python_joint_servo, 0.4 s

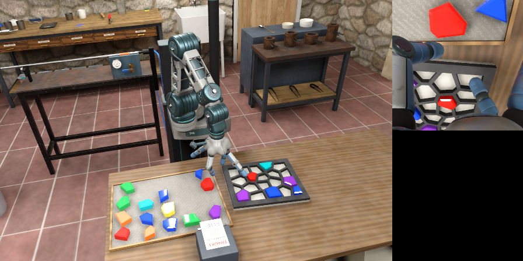R joints 20 -42 3 139 0 38 -113, 454 41 892, 0 1 -100, -70 71 0, 58, tips 0 -39 157, 124 0 138, 0 39 157, -124 0 138. Torso joints 584. Base. Camera 1409 -202 1729, -82 14 -55, 20 98 -5
arm.servo_j([0.346, -0.725, 0.051, 2.421, -0.007, 0.663, -1.968])
arm.gripper.move(0.058)
arm.move_thumb(0.000, -0.039, 0.157)
arm.move_index(0.124, 0.000, 0.138)
arm.move_middle(0.000, 0.039, 0.157)
arm.move_ring(-0.124, 0.000, 0.138)
torso.move(0.584)
base.move(0.000, 0.000, 0.000)

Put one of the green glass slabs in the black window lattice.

arm.servo_j([0.529, -0.560, 0.075, 2.392, -0.001, 0.676, -1.870])
arm.move_thumb(0.000, -0.038, 0.157)
arm.move_middle(0.000, 0.038, 0.157)
